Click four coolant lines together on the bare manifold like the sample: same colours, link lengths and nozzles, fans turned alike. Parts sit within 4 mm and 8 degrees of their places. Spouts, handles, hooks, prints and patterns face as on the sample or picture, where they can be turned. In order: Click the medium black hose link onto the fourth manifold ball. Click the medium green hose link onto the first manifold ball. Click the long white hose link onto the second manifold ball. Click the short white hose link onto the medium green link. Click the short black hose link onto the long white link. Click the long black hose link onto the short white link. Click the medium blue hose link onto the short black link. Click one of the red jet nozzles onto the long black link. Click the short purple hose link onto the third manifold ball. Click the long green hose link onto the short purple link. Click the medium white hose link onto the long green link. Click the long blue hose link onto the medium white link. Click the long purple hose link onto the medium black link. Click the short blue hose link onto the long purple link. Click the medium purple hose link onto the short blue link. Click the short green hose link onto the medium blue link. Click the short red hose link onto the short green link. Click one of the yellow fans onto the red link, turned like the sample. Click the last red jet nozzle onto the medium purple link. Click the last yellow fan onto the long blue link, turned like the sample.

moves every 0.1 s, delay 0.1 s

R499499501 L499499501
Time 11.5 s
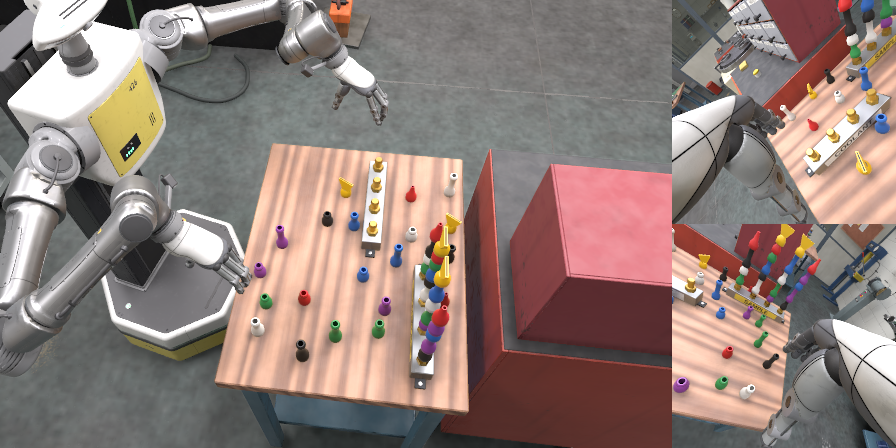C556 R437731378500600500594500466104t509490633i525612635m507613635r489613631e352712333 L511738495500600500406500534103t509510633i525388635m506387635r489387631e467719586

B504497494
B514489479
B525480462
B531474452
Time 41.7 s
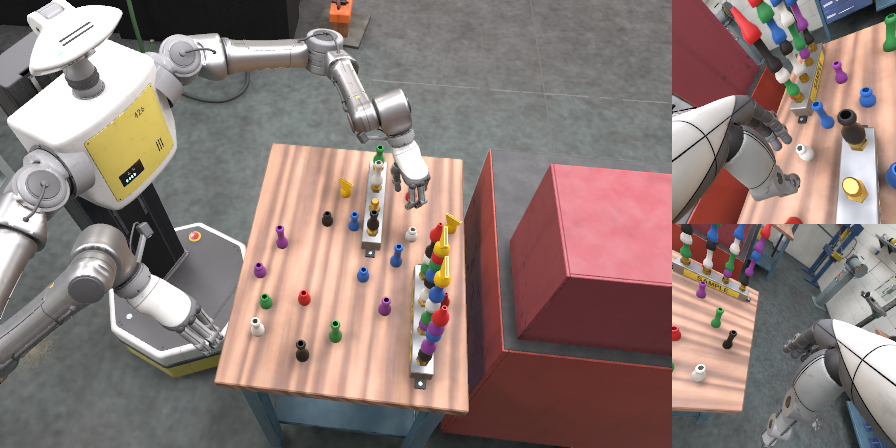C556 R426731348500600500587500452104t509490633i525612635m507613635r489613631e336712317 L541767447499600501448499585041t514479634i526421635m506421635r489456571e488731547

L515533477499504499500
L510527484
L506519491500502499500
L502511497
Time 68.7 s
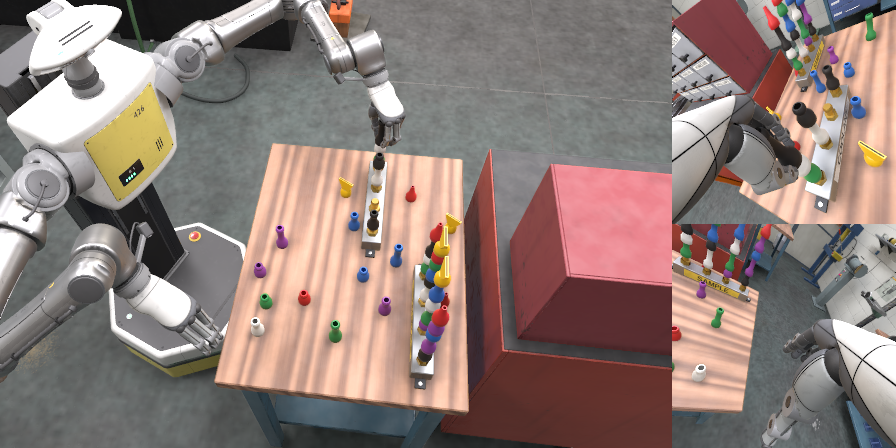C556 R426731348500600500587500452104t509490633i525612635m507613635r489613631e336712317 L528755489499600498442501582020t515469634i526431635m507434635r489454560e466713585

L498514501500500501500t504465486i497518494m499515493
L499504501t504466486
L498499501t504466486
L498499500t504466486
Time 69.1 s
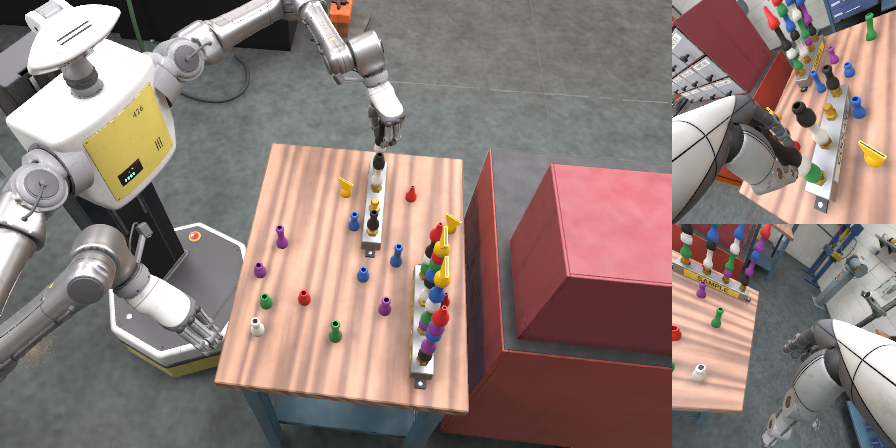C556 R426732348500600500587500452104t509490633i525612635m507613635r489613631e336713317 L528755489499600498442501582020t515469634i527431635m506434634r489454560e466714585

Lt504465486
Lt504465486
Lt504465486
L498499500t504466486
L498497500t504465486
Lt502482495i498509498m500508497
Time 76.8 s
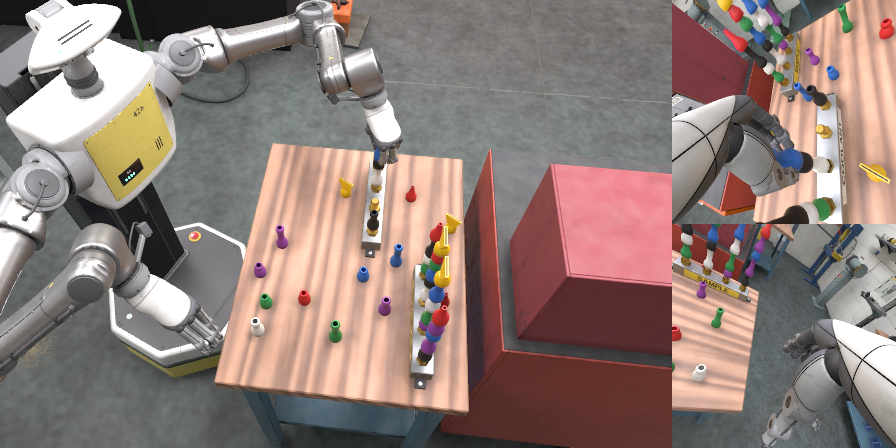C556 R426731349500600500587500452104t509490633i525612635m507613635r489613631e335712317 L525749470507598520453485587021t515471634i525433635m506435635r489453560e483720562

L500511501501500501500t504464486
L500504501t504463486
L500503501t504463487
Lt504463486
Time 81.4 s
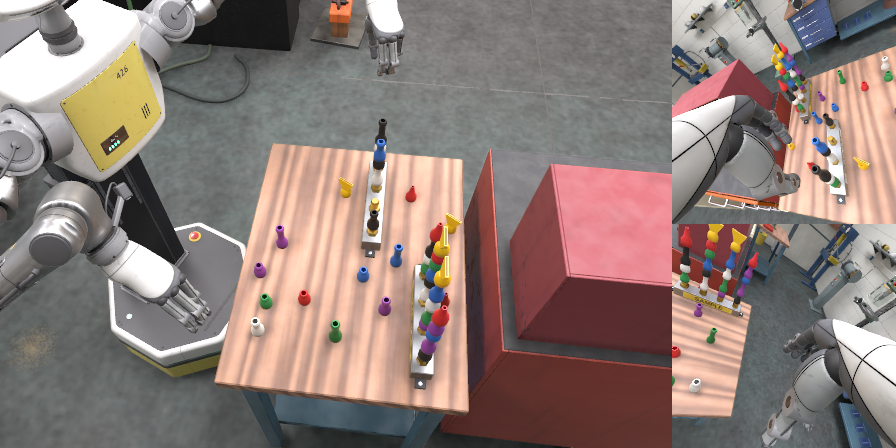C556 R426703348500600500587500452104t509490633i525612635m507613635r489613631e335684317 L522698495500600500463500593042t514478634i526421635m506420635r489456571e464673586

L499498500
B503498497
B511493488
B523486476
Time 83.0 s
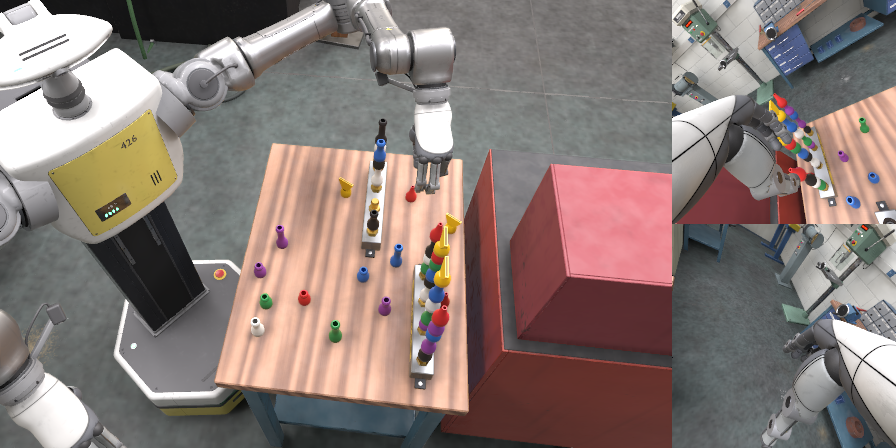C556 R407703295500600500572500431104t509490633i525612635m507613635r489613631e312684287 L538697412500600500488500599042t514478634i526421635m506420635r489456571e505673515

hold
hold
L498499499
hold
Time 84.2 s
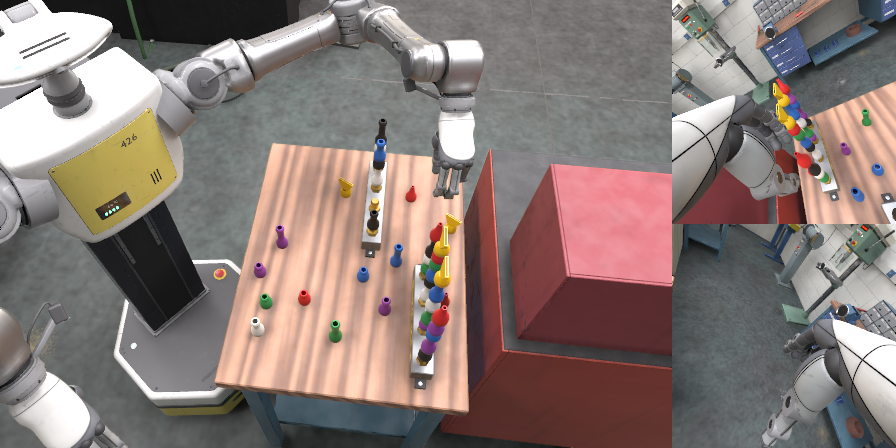C556 R408703294500600500572500431104t509490633i525612635m507613635r489613631e312684287 L551708415493600499490500600042t514478634i526421635m506420635r489456571e507679512

L532542494500503505500
L526544487500503505500
L518545480500502504500
L511544474500502504500
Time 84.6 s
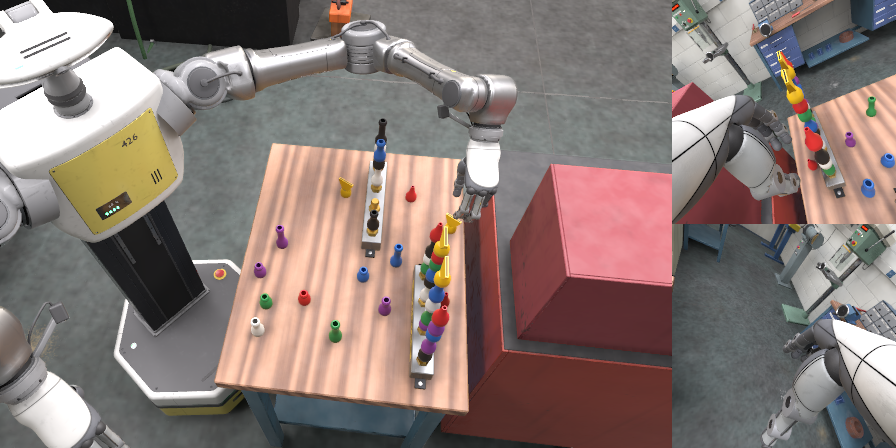C556 R408703294500600500572500431104t509490633i525612635m507613635r489613631e312684287 L563726412485599499494500600042t514478634i526421635m506420635r489456571e513692501

L505544471500502504500
L500544469500503505500
L498545469500503505500
L496546471500502504500e503522464
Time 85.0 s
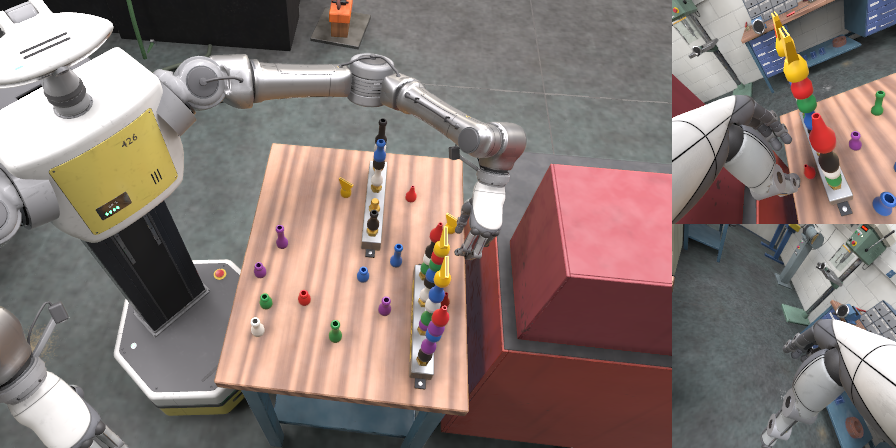C556 R408703294500600500572500431104t509490633i525612635m507613635r489613631e312684287 L565745400477597500498500600042t514478634i526421635m506420635r489456571e516703487

L495548476500502504500
L495548481500502504500
L496546488500502504500
L498541493500502504500
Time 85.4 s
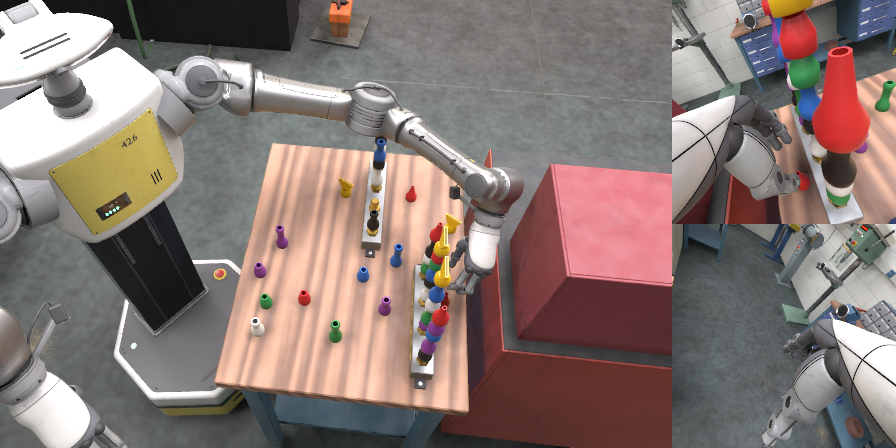C556 R408703294500600500572500431104t509490633i525612635m507613635r489613631e312684287 L564765390470595501501500600042t514478634i526421635m506420635r489456571e516713473

L499532498500501503500
L499521500500501502500
L499510501
hold
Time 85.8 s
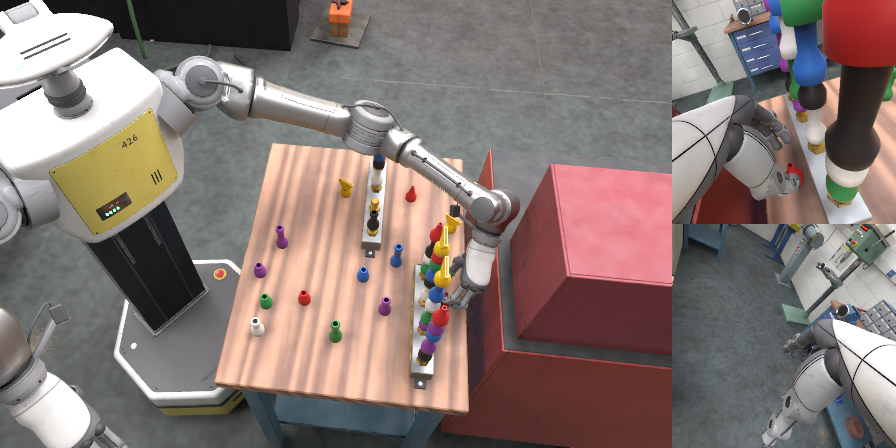C556 R408703294500600500572500431104t509490633i525612635m507613635r489613631e312684287 L563778389465594501503500600042t514478634i526421635m506420635r489456571e515719464

hold
hold
hold
L499514500
L500528499499500499500
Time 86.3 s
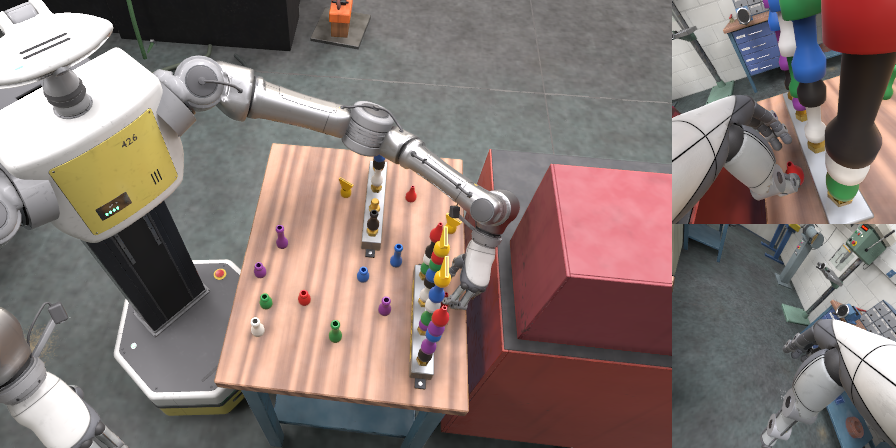C556 R408703294500600500572500431104t509490633i525612635m507613635r489613631e312684287 L564778389466594501503500600042t514478634i526421635m506420635r489456571e514719464

L499535499
L499530500t500498500i500501500m500502500
L499519501t501495500i500504500m500505500
L499508501m500505500
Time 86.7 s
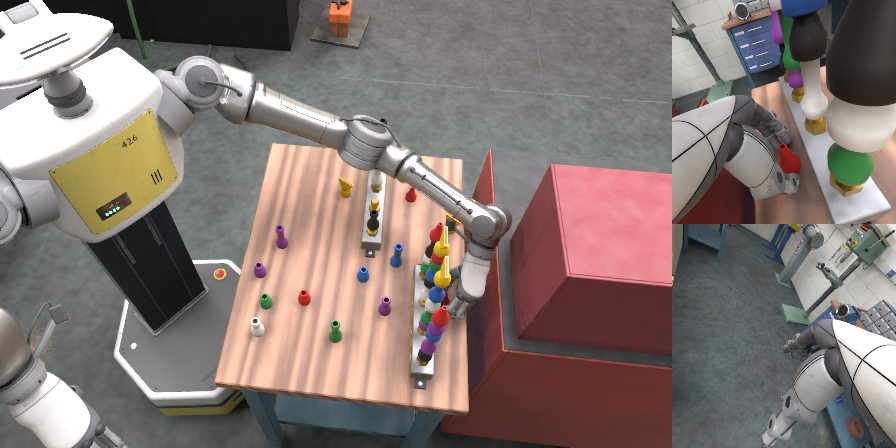C556 R408703294500600500572500431104t509490633i525612635m507613635r489613631e312684287 L564792388466594501503501600040t514478634i526421635m506421635r489456571e512724457

Lt501496500i500504500m500505500
Lt501496500i500504500m500505500
Li500504500m500505500
Lt501496500i500504500m500505500
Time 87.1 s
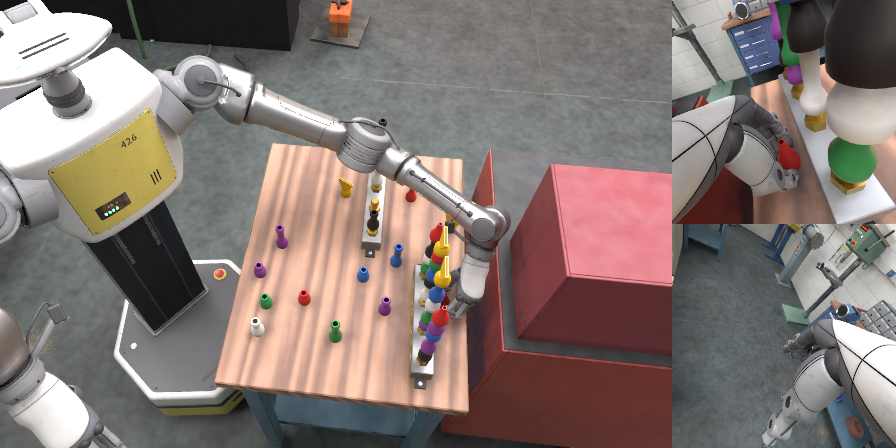C556 R408703294500600500572500431104t509490633i525612635m507613635r489613631e312684287 L564792388466594500504501600029t515472634i526427635m507427635r489456571e512724456

Lt501496500i500504500m500504500
Lt500501500i500499500m500504500
Lt500497499i500501500m500501500
Lt501491498i499503499m500502499r500500498
Lt501485496i499507498m499504498r500500497
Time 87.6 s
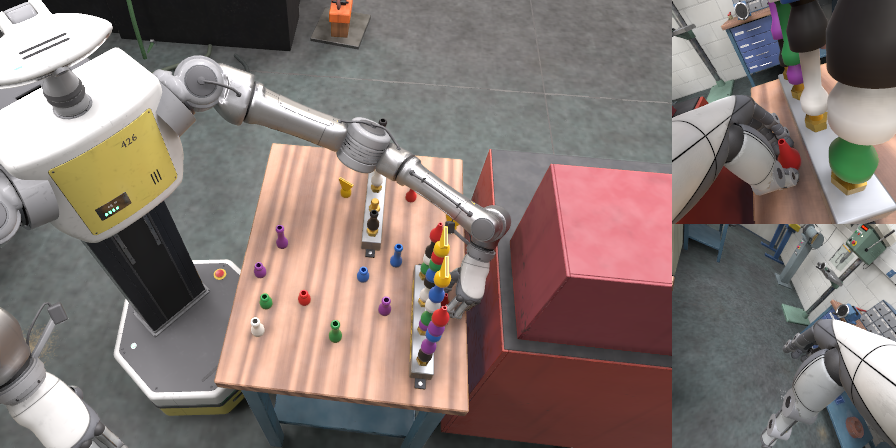C556 R408703294500600500572500431104t509490633i525612635m507613635r489613631e312684287 L564793388467594500504501600026t515471634i526428635m507429635r489456571e512724456

L498499502t501486496m499506498r500500497
L498490502t501487496i499507498r500500497
L499479503t501488497i499508498r500500497
L500467511t500492498i499506499m500504499r500500497e506487520
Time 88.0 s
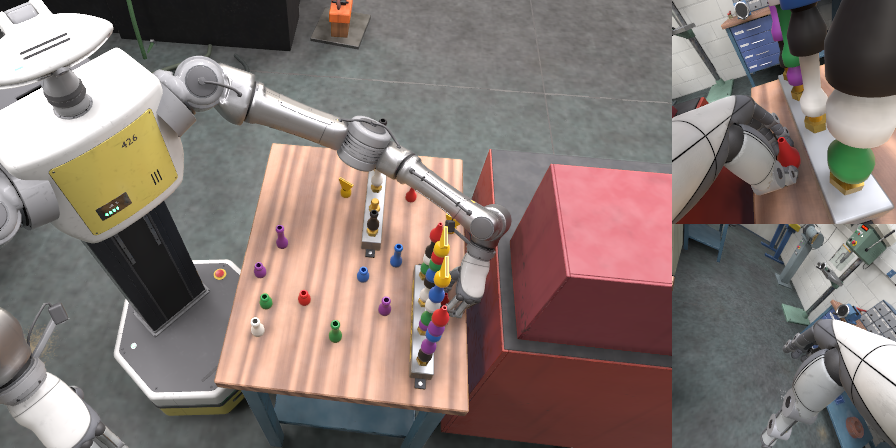C556 R408703294500600500572500431104t509490633i525612635m507613635r489613631e312684287 L564791388466594501504500600023t515469633i526428635m506430635r489456567e512724457

L501462522t500492498r500500497e507484528
L501463533500501500500t500491498r500499497e506484533
L501466540500502501500t500489498r500499497
L501469544500503501500t500488497i499507498m500505498r500499497
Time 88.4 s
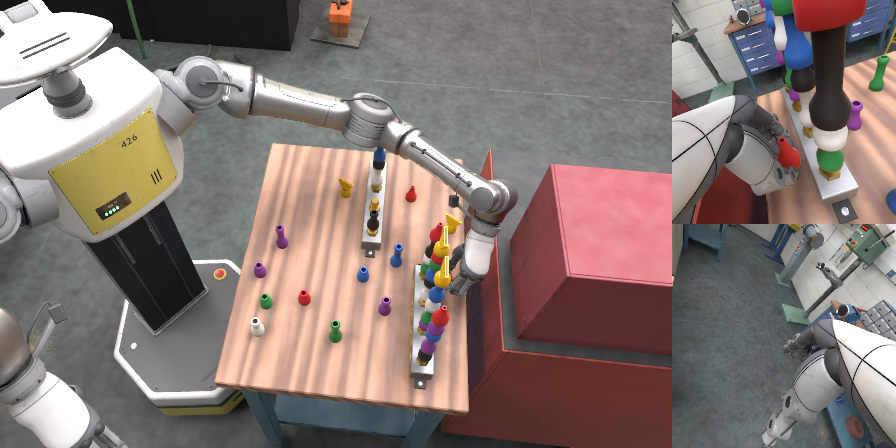C556 R408703294500600500572500431104t509490633i525612635m507613635r489613631e312684287 L565776398467594501504500600024t515470634i526429635m506430635r489456564e514718470

L500471545500504501500t500487497
L498473545500504501500t500486496i499508498m500506498r500499498
L497473546500504501500t500486496
L495474547500505501500t500486496r499498499
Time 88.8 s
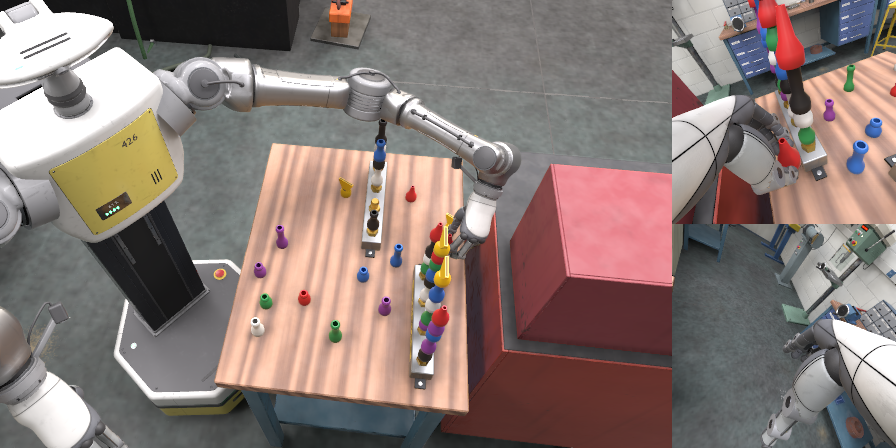C556 R408703294500600500572500431104t509490633i525612635m507613635r489613631e312684287 L565765416467594503509500600023t515469634i526429635m507430634r489455561e514712485

L493474547500506501500t500486496
L490474546500507501500t500487496
L488474545500507501500t500487496
L486475544500507500500t500487497e492479528
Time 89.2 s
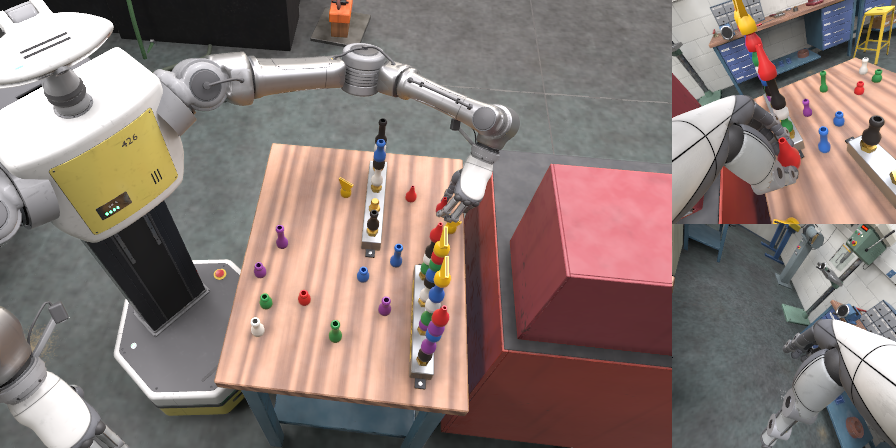C556 R408703294500600500572500431104t509490633i525612635m507613635r489613631e312684287 L562754436467594506518500598023t515469634i526429635m507430635r488453560e512706499

L483475544500508500500t500487497e491477528
L480474543500509501500t500487497e489477527
L478475542500509501500t500486496
L476475541500510501500t500486496
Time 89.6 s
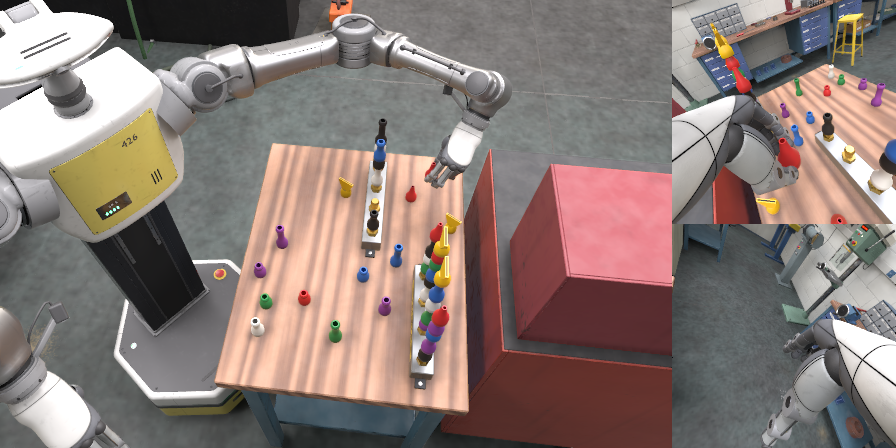C556 R408703294500600500572500431104t509490633i525612635m507613635r489613631e312684287 L555744453468594509529501596023t515469634i526429635m507430635r488453560e507696512

L473476540501511501500t500486496
L471477539501511501500t499486496
L469478539500511501500t499486496
L468479538500512501500t499486496e478453518
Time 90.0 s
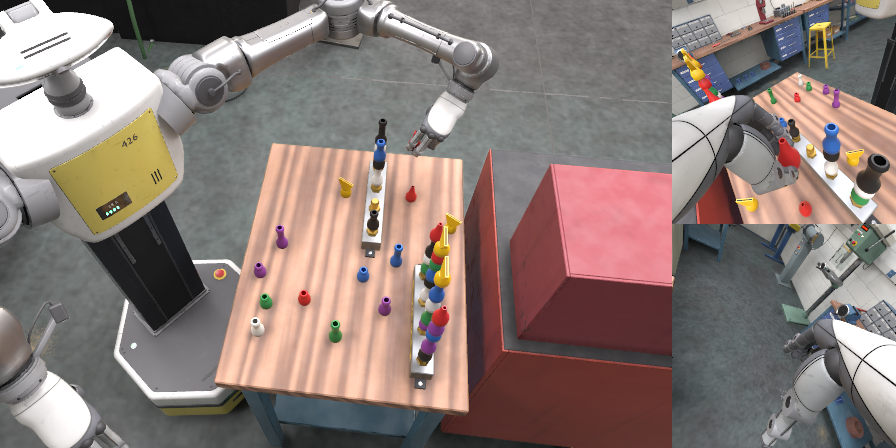C556 R408703294500600500572500431104t509490633i525612635m507613635r489613631e312684287 L545735470470594514543500590023t515469634i526429635m507430635r488453560e500684524

L466482537500512501500t499486496
L467487533500512501500t499486496
L470494527500511501500t499486497
L479502518500508501500t499486497
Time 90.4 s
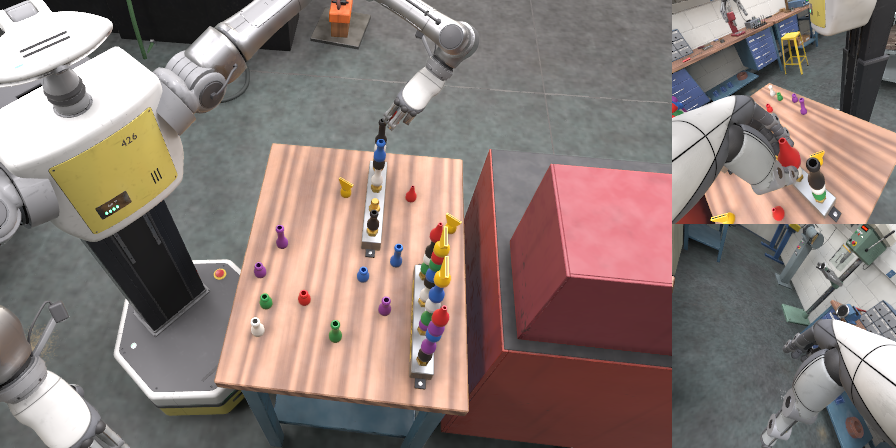C556 R408703294500600500572500431104t509490633i525612635m507613635r489613631e312684287 L532729484473594519558500582023t515469634i526429635m507430635r488453560e490659528

L487508511500506501500t499486496
L494508506t499488497i499507498m500504499
Lt498491497i499506498m500503499
Lt498491497
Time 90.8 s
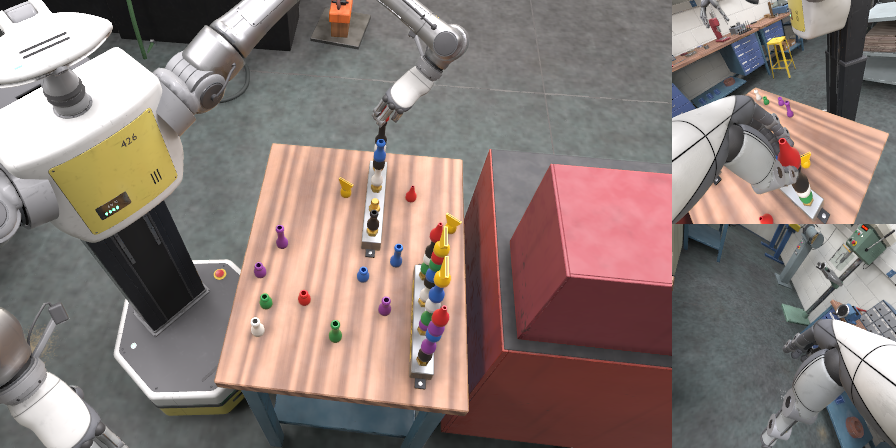C556 R408703294500600500572500431104t509490633i525612635m507613635r489613631e312684287 L528732488473594521563501577023t515469634i526429635m507430635r488453560e489650525

Lt498491498i499506499
Lt498490498
Lt498490498
Lt498490497
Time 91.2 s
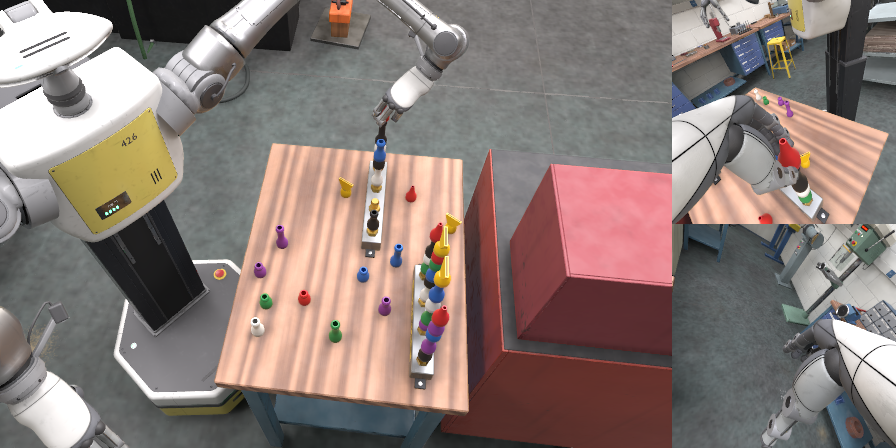C556 R408703294500600500572500431104t509490633i525612635m507613635r489613631e312684287 L528732488473594521563501578024t515470634i526429636m507430635r488453560e489651525

L497498501t498490497
Lt498490497
Lt498490497
Lt498490497
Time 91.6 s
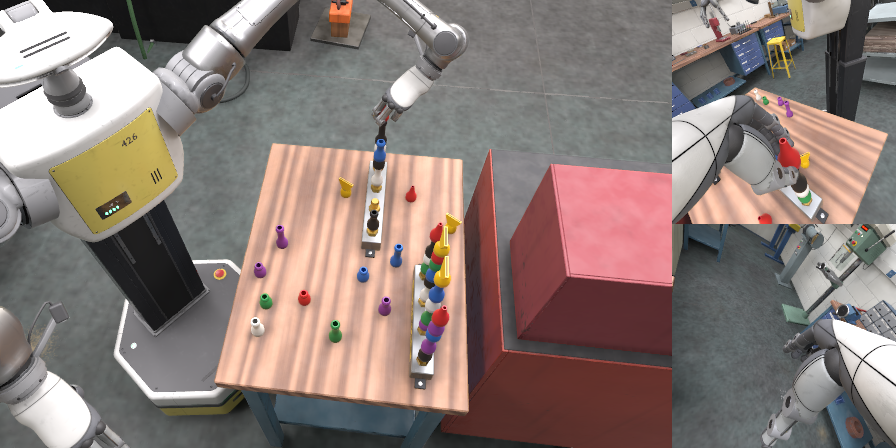C556 R408703294500600500572500431104t509490633i525612635m507613635r489613631e312684287 L528732488473594521563501578024t515470634i526429636m507430635r488453560e488650525

Lt498490498
L499501500501500500500t499484496i499509497m500506498r501501501
L499505499502500501500t500476493i499513496m500510497
L499509499503500501500t500476492m500510496
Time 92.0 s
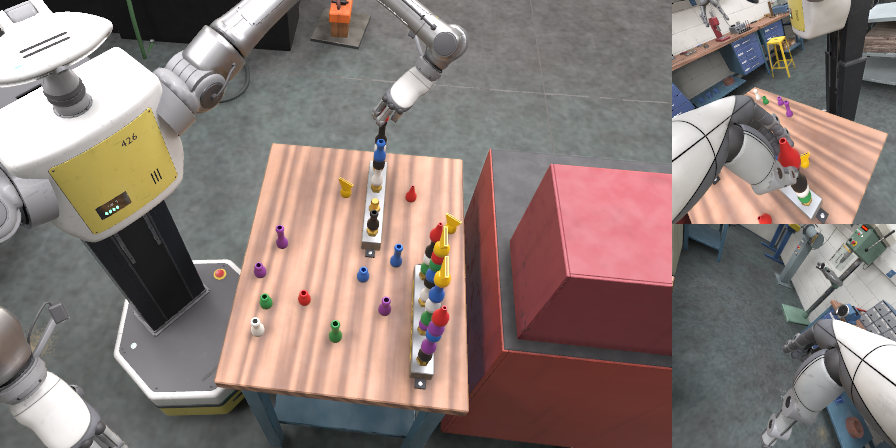C556 R408703294500600500572500431104t509490633i525612635m507613635r489613631e312684287 L528732488473594522563500578023t515469634i526429635m507431635r489453560e489650525

L499511500t500475492i498513496m500510496
L499511500t500476492r500499499
L498513500t500474491i497514496m499511496
L497516501t500470489i497515495m499512495
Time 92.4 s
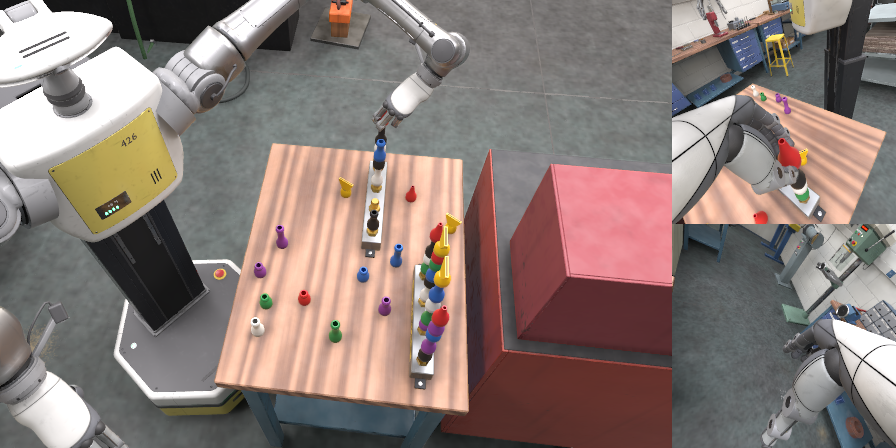C556 R408703294500600500572500431104t509490633i525612635m507613635r489613631e312684287 L528736488472593524563499578022t515469634i526430635m507431634r489453560e490657528

L498516501t504467487i497516495m499514494
L498512502t504465486i497517494m499514494
L498504502t504465486
L498502502t504465486
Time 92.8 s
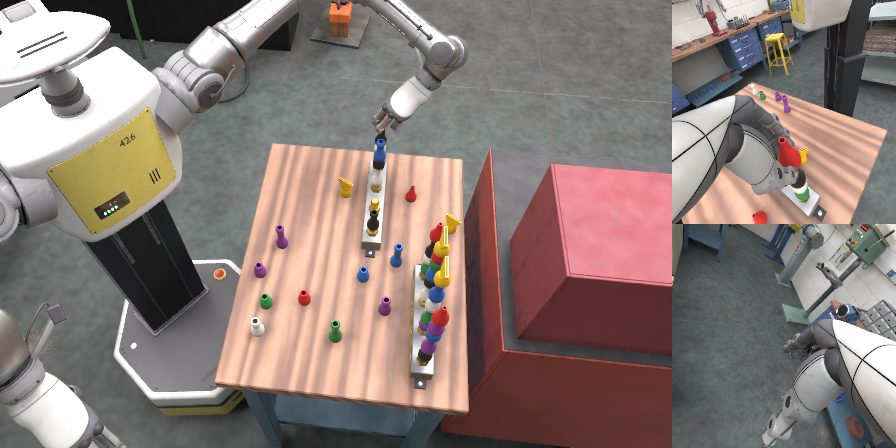C556 R408703294500600500572500431104t509490633i525612635m507613635r489613631e312684287 L528738488472593524563499577021t515469634i526431635m507432634r489453560e490660529

L498502501t504465486
Lt504465486
Lt504465486
Lt504465486
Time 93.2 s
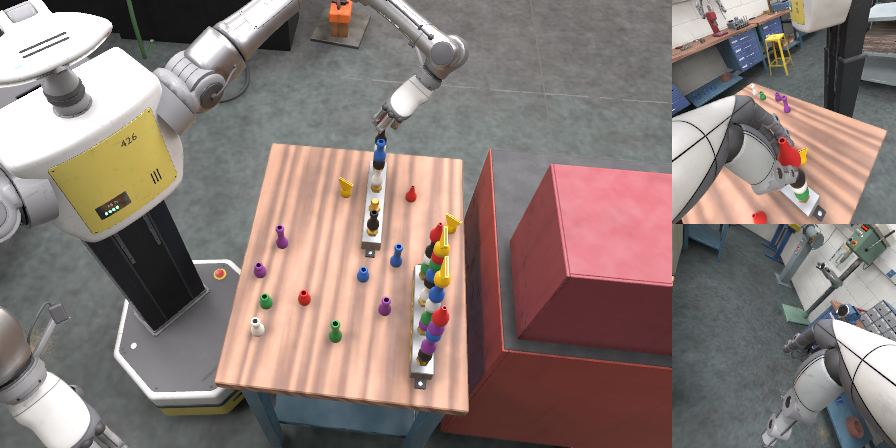C556 R408703294500600500572500431104t509490633i525612635m507613635r489613631e312685287 L528738488472593524563499577021t515469634i526431635m506432634r489453560e490659528

Lt504465486
Rr500491501 Lt504465486
Rr499460495 Lt504465486
Ri501500500r500434467 Lt504465486
Rr500443446 Lt504465486
Rr502471450 Lt504465486
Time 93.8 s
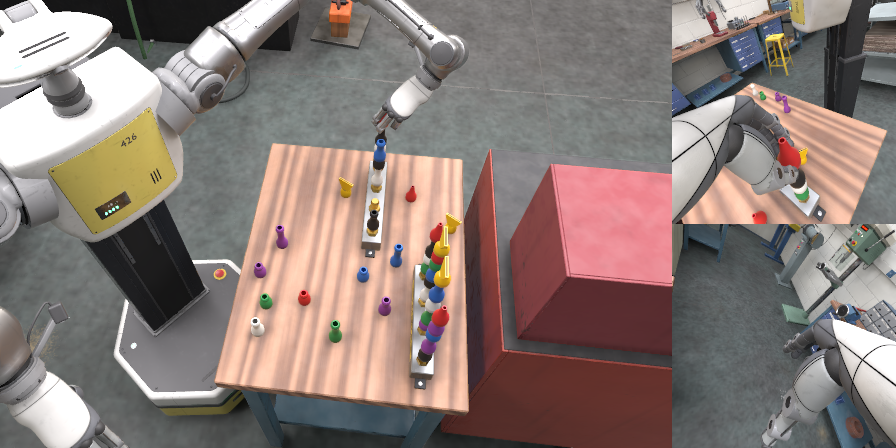C556 R408703294500600500572500431104t509490633i525612635m507613635r487572625e312684287 L528738488472593524563499577021t515469634i526431635m506432634r489453560e490659528

Lt504465486
Rr501500490 Lt504465486
Rr500500495 Lt504465486
Rt501505501i500496501m500497500 L498501501t504465486
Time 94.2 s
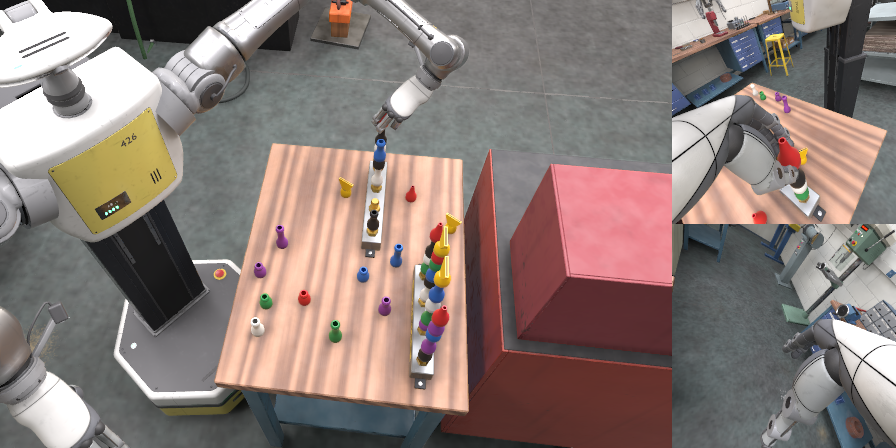C556 R408703294500600500572500431104t509490633i526612635m507613635r489543575e312684287 L528738488472593524563499577021t515469634i526431635m506432634r489453560e490659528

Rt501509501i500493501m500493500r500500498 L498498501t504465486
Rt502511500i500490500m500490500 Lt502482495i499509498m500508497
Rt502510500i500490500m500489500 L498500501t500500499i500501500m500501500
Rt502509500i500491499m500489500 L498499501t500501500i500499500m500499500
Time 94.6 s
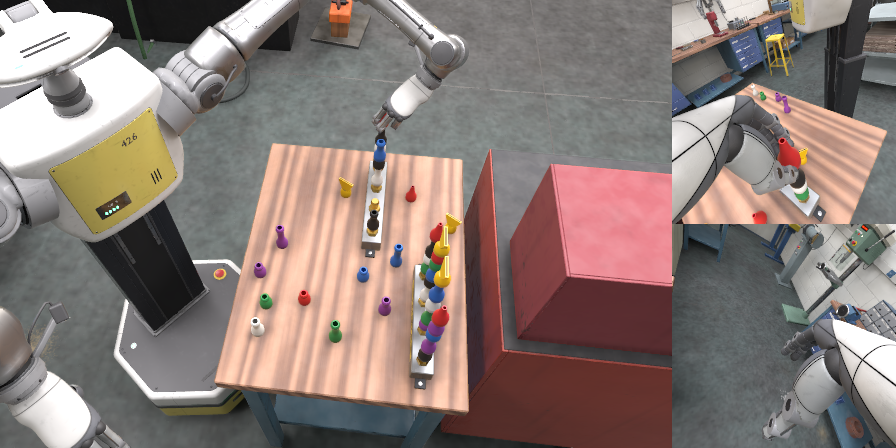C556 R408703294500600500572500431091t510498634i526605636m506606635r489543571e312684287 L528737488472593524563499578022t515469634i526430635m506432634r489453560e490658528

Rt502510500i500491500m500489500 L498497501
Rt502511500i500490500m500489500 L501491499499499499500t500499500i500499500m500499500
Rt502511500i500489500m500489500 L507484497497497497500t500500499i500499500m500499500
Rt502510500i500489500m500489500 L516477494495494494500t499504500i500496500m500495500r500500501
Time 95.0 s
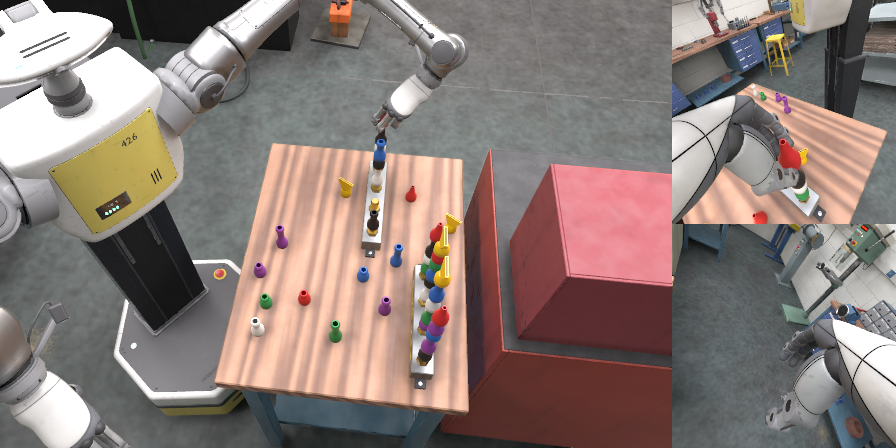C556 R408703294500600500572500431066t512511634i526593636m506592635r489543571e312684287 L528736488472593523563499578026t515472634i526428635m506430635r489453560e490657528

Rt500502500i500499500m500499500 L525474491493491491500t499508500i500492500m500491500r500502505
Rt501514498i499494499m500493498r500501498 L532472487492490489500
Rt500499500i500497500m500498500r500501500 L537472485492489487500t499504500m500495501r500501506
Rt500502500i500495500m500495500r500500501 L536475486493489487500t500501500r500501506
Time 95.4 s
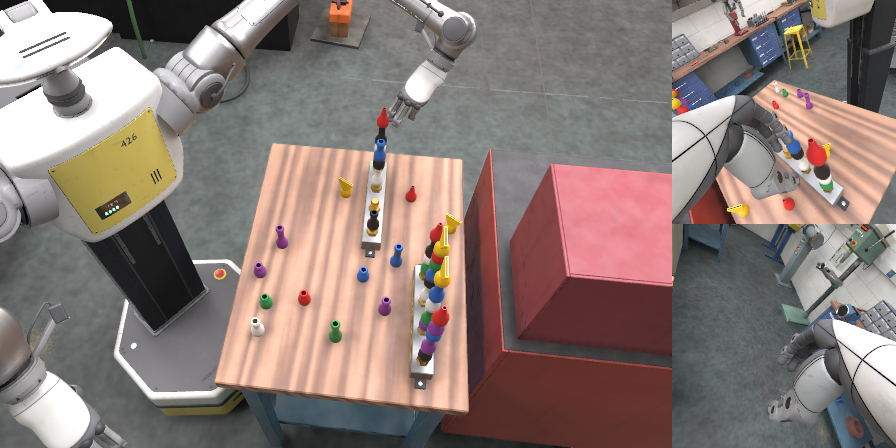C556 R408703294500600500572500431049t513519634i525585635m506585635r489543571e312684287 L539726483481598512554500584039t514478634i526422635m506423634r489455564e489652526

Rt500506500i500496500m500497500r500499500 L533478487494490489500r500501505
Rt502522495i499490498m500491497r500500497 L526482489496491490500m500499500r500502504
Rt500499500i500499500m501500500r499500500 L519487492497493492500r500501502
Ri501503500r500500501 L511491495498496495500
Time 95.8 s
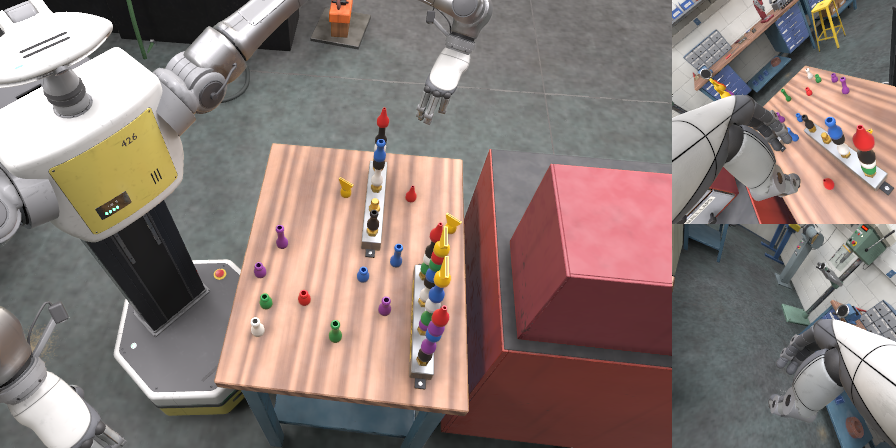C556 R408703294500600500572500431032t515529633i525577635m506578634r489543570e312684287 L554718477496600502541500591042t514479634i526420635m506421635r489456570e490655527

hold
Rt499495501m500501501
hold
hold
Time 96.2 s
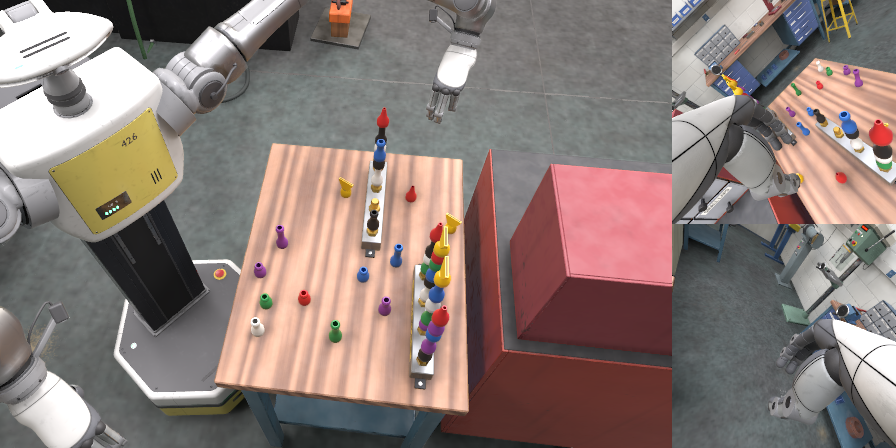C556 R408703294500600500572500431042t514522634i526580635m507580635r489543571e312684287 L557716476500600500537500593042t514479634i526420635m506420635r489457571e490656527

hold
hold
R497499500
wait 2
L497499500
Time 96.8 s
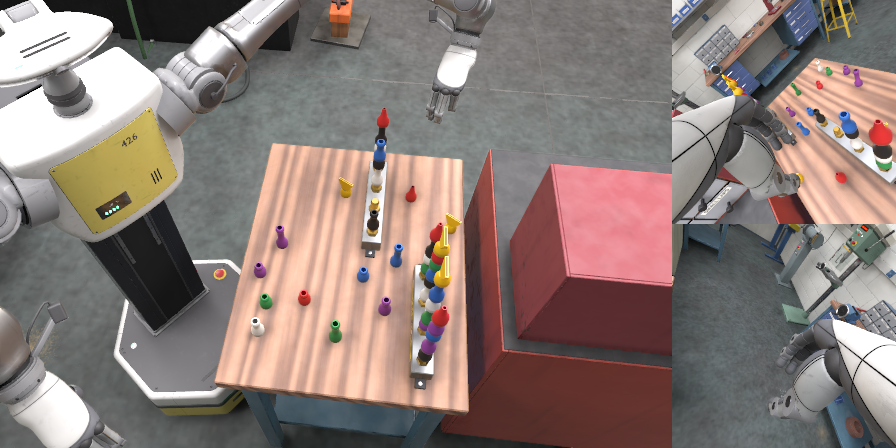C556 R408703294500600500572500431042t514522634i526580635m507579635r489543571e312684287 L557716476500600500537500593042t514479634i526420635m506420635r489457571e490656527

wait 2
B496506501
B490516504
B482528507
B475537510
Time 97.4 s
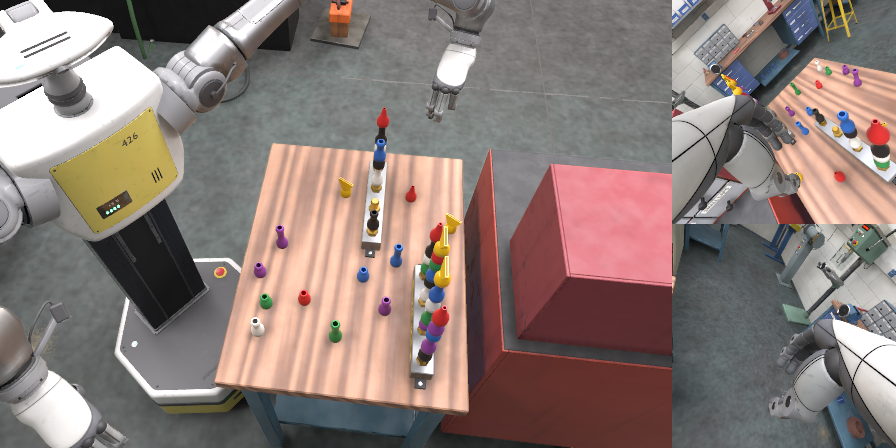C556 R409704296500600501573501431042t514522634i526580635m507579635r489543571e313684290 L557715478500600501537499593042t514479634i526420635m506420635r489457571e490656531

B469545511
B465551513
B463554514
B464554514
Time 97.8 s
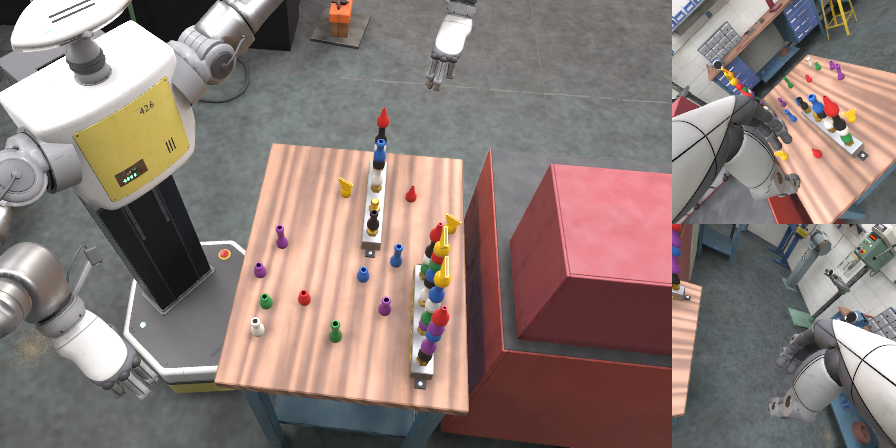C556 R417703320500600500575500434042t514522634i526580635m507579635r489543571e321684310 L560716507500600500534500594042t514479634i526420635m506420635r489457571e490655556

B466551513
B469545512
B475537510
B482528507
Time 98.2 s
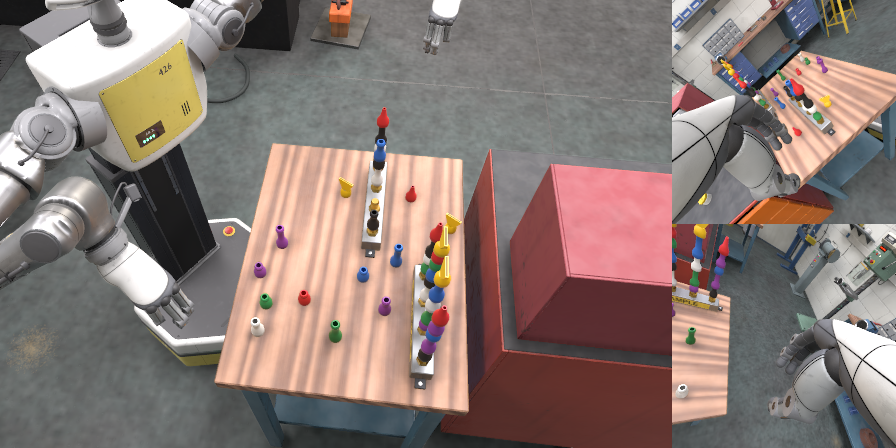C556 R426703348500600500577500436042t514522634i526580635m507579635r489543571e330684334 L561716540500600500530500595042t514479634i526420635m506420635r489457571e490656586

B489517504
hold
hold
hold
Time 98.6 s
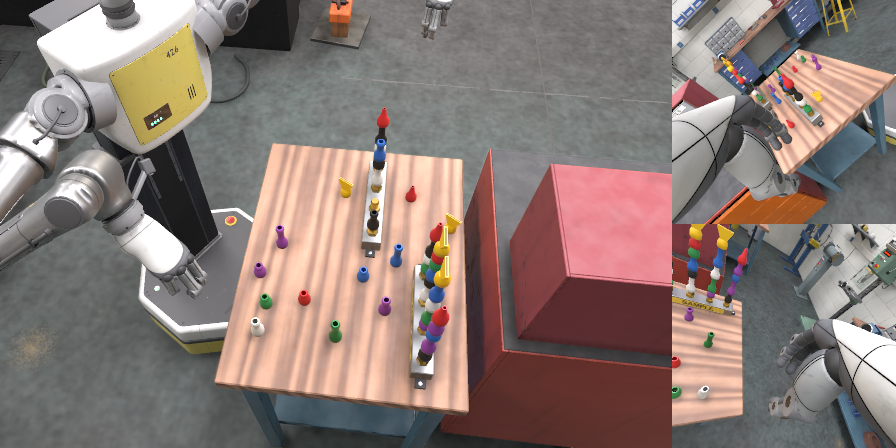C556 R429703358500600500578500437042t514522634i526580635m507579635r489543571e333684343 L561716552500600500529500596042t514479634i526420635m506420635r489457571e490656597

hold
hold
hold
hold
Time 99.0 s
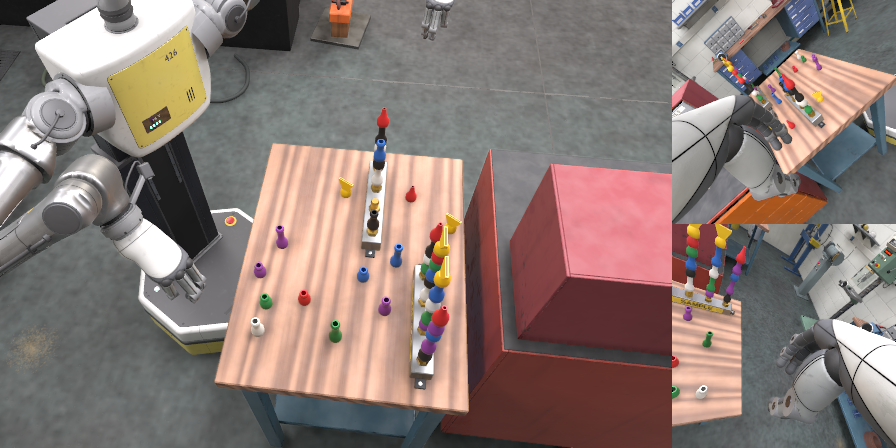C556 R428703357500600500578500438042t514522634i526580635m507579635r489543571e334684342 L561716551500600500529500596042t514479634i526420635m506420635r489457571e490656597

hold
hold
hold
hold
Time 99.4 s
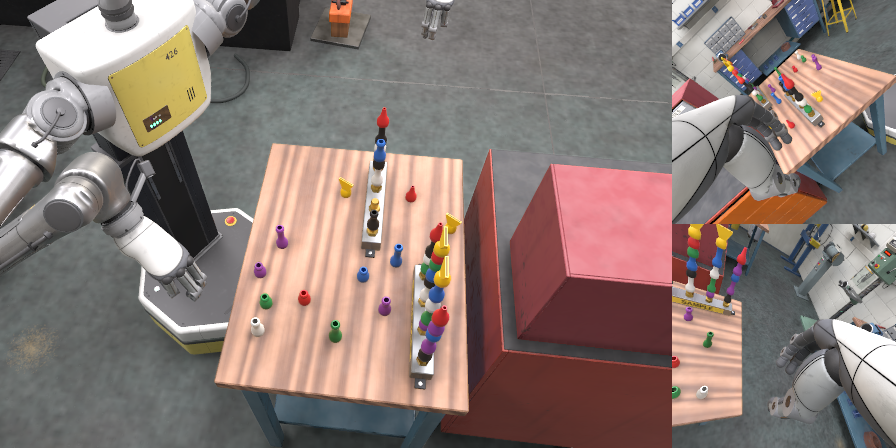C556 R429703358500600500578500437042t514522634i526580635m507579635r489543571e334684342 L561716552500600500529500596042t514479634i526420635m506420635r489457571e490656597

R498503501e501505500 L498503501e501507501
R498510500e501512500 L498510501e501515501
R499517500e502518500 L497516500e501521501
R499517500e502519499 L497516500e500522501
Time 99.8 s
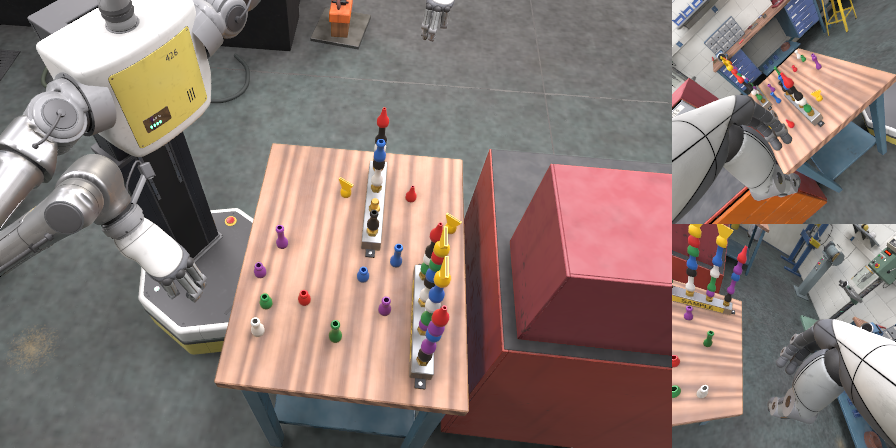C556 R428705358500600500578500437042t514522634i526580635m507579635r489543571e333686342 L561718552500600500529500596042t514479634i526420635m506420635r489457571e490658597

R499511500e502513500 L498510500e501515500
Le501508500
hold
hold
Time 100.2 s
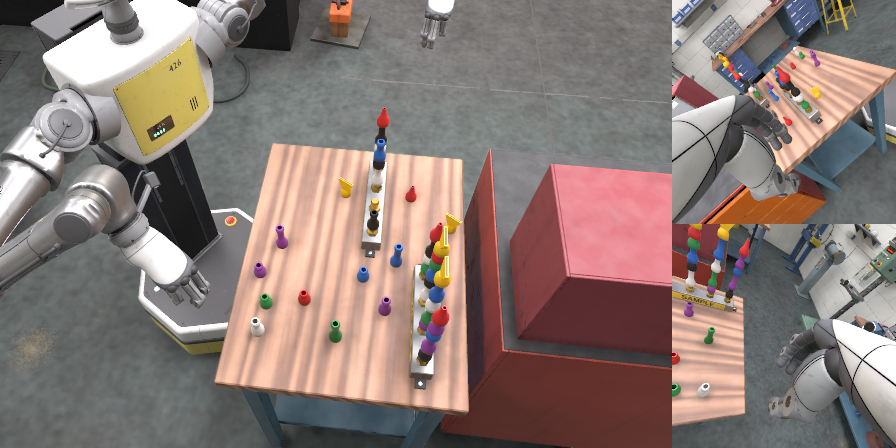C556 R429710358500600500578500437042t514522634i526580635m507579635r489543571e334691342 L561723552500600500529500596042t514479634i526420635m506420635r489457571e490663597

hold
hold
R501509507500497500500
R504519515500494500500
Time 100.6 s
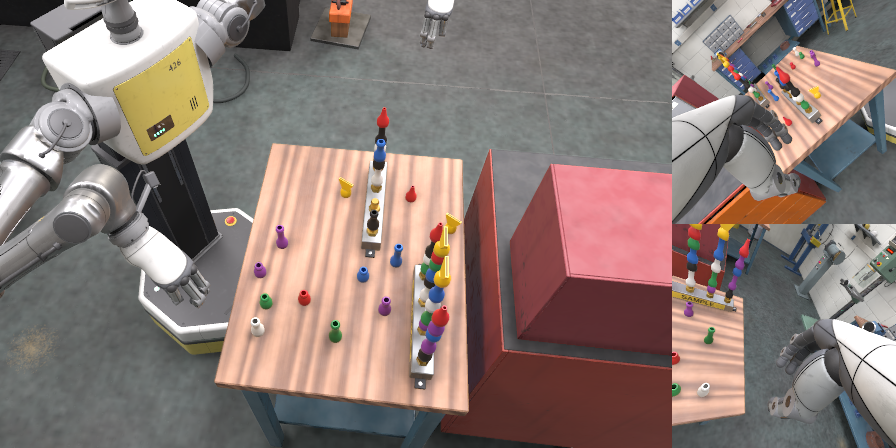C556 R429710358500600500578500438042t514522634i526580635m507579635r489543571e334691342 L561723552500600500529500596042t514479634i526420635m506420635r489457571e490663597

R506529523500491500500
R508536529500488500500
R510541533500487499500
R511543534500486499500
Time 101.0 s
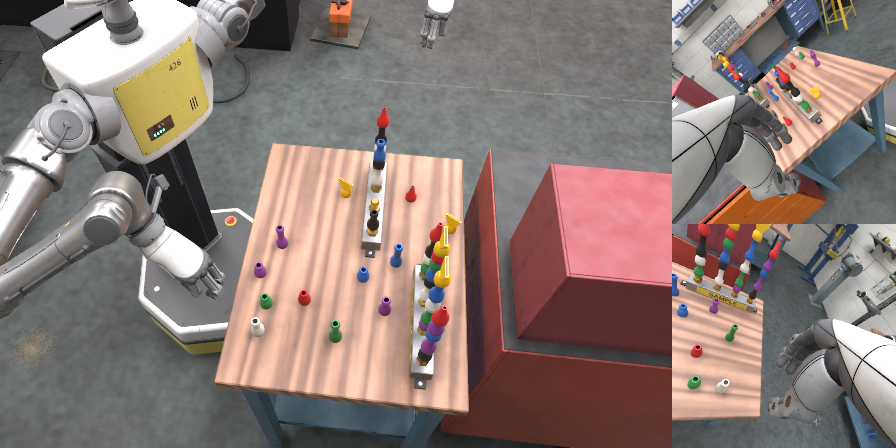C556 R432724368499600500586500450042t514522634i526580635m507579635r489543571e336698342 L561723552500600500529500596042t514479634i526420635m506420635r489457571e490663597

R511544535500486500500
R511544535501485500500e518538504
R511544535501486500500
R511545534500486499500
